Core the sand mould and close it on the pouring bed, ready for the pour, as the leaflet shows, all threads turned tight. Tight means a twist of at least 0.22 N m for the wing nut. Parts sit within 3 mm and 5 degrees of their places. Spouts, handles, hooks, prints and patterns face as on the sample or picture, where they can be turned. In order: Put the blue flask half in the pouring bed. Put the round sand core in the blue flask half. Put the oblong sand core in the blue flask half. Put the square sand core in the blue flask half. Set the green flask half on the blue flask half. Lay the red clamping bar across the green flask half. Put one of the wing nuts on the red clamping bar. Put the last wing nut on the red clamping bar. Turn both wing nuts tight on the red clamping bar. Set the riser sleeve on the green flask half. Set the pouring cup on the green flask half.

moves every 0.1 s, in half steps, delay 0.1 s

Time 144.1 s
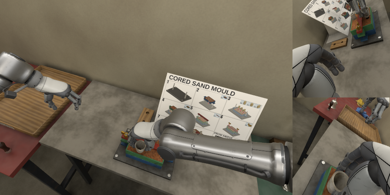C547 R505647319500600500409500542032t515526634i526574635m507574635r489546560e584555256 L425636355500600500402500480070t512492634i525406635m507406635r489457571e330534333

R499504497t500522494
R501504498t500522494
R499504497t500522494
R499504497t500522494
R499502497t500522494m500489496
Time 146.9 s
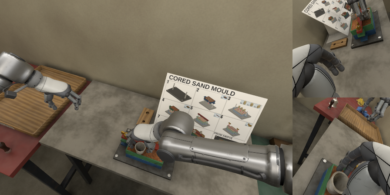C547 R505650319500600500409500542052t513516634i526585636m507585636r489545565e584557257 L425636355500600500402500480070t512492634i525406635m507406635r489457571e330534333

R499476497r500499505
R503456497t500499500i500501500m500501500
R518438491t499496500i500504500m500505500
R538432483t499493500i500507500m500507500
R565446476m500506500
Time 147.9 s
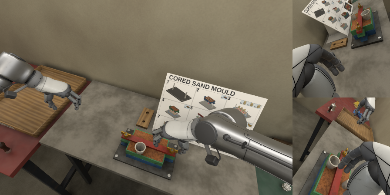C547 R532632310500600500409500542069t512508634i525593636m507593635r489544571e587544231 L425636355500600500402500480070t512492634i525406635m507406635r489457571e330535333

R599498471
R601502472
R603504472
R600506475
R594510480e501504496
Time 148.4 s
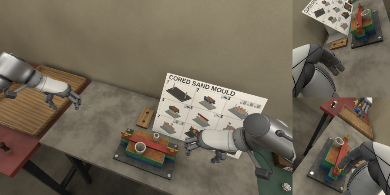C547 R562632303499600500409499542069t512508634i525593636m507593635r489544571e588545216 L425636355500600500402500480070t512492634i525406635m507406635r489457571e331534333

R583514487e502504507
R558514497
R535512504
R514506503
hold
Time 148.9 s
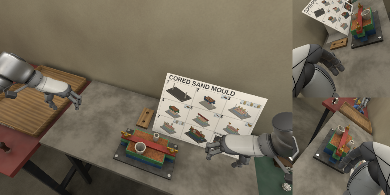C547 R577636302500600500409500542069t512508634i525593636m507593635r489544571e588546218 L425636355500600500402500480070t512492634i525406635m507406635r489457571e330535333

hold
hold
hold
R498498499
R496498501
hold
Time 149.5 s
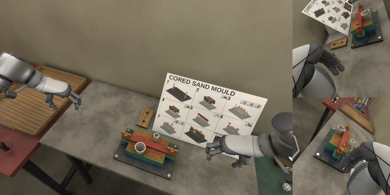C547 R577636302500600500409500542069t512508634i525593636m507593635r489544571e588546218 L425636355500600500402500480070t512492634i525406635m507406635r489457571e330534333

hold
hold
hold
hold
hold
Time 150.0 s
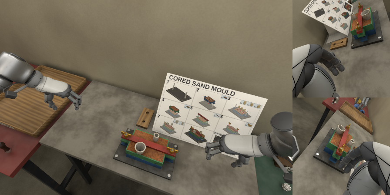C547 R576636302500600500409500542069t512508634i525593636m507593635r489544571e588546218 L425636355500600500402500480070t512492634i525406635m507406635r489457571e330534333

hold
hold
hold
hold
hold
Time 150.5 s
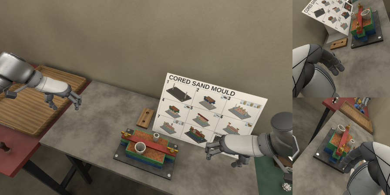C547 R576636302500600500409500542069t512508634i525593636m507593635r489544571e588546218 L425636355500600500402500480070t512492634i525406635m507406635r489457571e330534333

done
